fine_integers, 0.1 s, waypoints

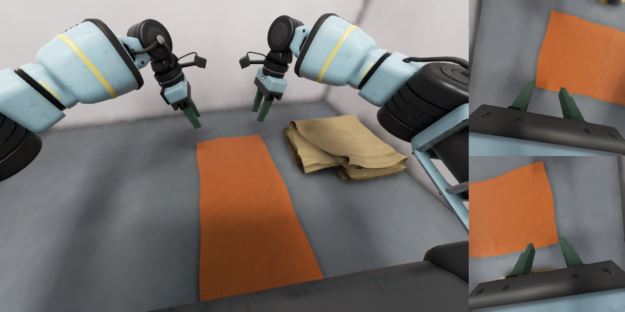R 654 -151 942, -5 24 -97, 100 8 -3, 50. L 642 50 946, -2 -30 -95, -100 -6 4, 50. Base. Head -8 48. Camera 216 -11 1231, 66 -9 -74, -14 -99 0
65397,-15134,94199,-19966,-21453,-2116,4959,64219,4987,94616,21155,-19741,2861,4998,0,0,0,-1391,8383

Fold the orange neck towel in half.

65370,-15137,93020,-19964,-21452,-2124,4959,64273,4867,93444,21103,-19690,2927,4998,-33,-37,11,-1422,8382
